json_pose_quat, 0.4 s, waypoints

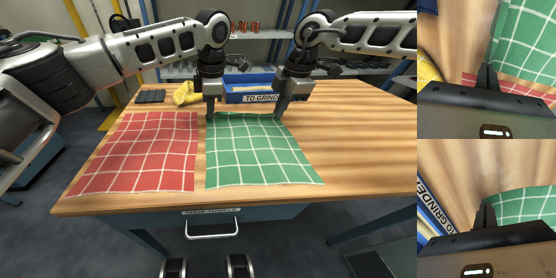R 491 -244 881, 6 0 -100, -100 -2 -6, 2. L 496 -28 882, 7 0 -100, -100 -1 -7, 3. Base. Head -3 43. Camera 123 -4 1120, 73 -4 -68, -5 -100 0
{"right": {"position": [0.491, -0.244, 0.881], "rotation": [0.021, -0.712, 0.701, -0.022], "gripper": 0.002}, "left": {"position": [0.496, -0.028, 0.882], "rotation": [0.024, -0.710, 0.704, -0.023], "gripper": 0.003}, "base": [0.000, 0.000, 0.000], "head": [-0.050, 0.751]}

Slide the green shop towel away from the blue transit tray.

{"right": {"position": [0.461, -0.244, 0.906], "rotation": [0.107, -0.703, 0.695, -0.103], "gripper": 0.000}, "left": {"position": [0.463, -0.028, 0.907], "rotation": [0.107, -0.702, 0.697, -0.104], "gripper": 0.005}, "head": [-0.047, 0.751]}
